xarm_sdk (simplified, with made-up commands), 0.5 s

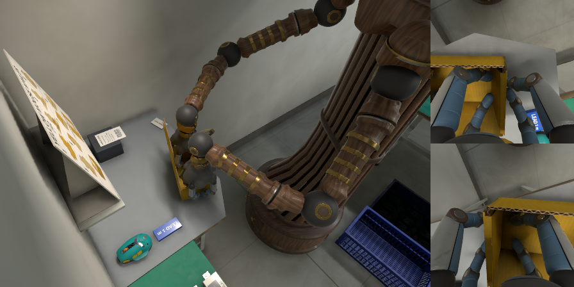R 710 66 821, 2 -13 -99, 55 83 -10, 67, tips 0 -45 179, 36 0 176, 0 42 174, -45 0 179. L 671 262 840, 0 0 -100, -82 58 0, 39, tips 0 19 177, 39 -1 177, 1 -39 177, -17 2 177. Base. Camera 752 856 1808, -14 -65 -75, -99 14 6
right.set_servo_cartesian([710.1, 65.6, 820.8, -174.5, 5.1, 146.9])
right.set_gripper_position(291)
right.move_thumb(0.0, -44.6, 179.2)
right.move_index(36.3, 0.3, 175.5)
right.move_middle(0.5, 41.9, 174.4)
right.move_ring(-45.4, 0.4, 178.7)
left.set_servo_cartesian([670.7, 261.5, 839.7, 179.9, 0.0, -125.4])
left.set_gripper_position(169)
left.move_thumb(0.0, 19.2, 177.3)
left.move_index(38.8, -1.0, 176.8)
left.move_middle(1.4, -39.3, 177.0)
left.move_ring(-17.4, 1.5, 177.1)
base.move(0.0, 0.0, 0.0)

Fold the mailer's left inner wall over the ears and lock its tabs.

right.set_servo_cartesian([710.6, 64.1, 815.9, -174.4, 5.9, 146.7])
right.set_gripper_position(290)
right.move_thumb(0.0, -44.3, 178.5)
right.move_index(40.6, 1.0, 178.1)
right.move_middle(0.4, 42.1, 174.3)
right.move_ring(-45.3, 0.4, 178.8)
left.set_servo_cartesian([670.9, 260.9, 839.4, 179.9, 0.0, -125.4])
left.set_gripper_position(0)
left.move_thumb(0.0, -7.0, 162.0)
left.move_index(7.4, 2.8, 163.2)
left.move_middle(-2.4, -7.5, 163.5)
left.move_ring(17.9, -0.3, 152.1)
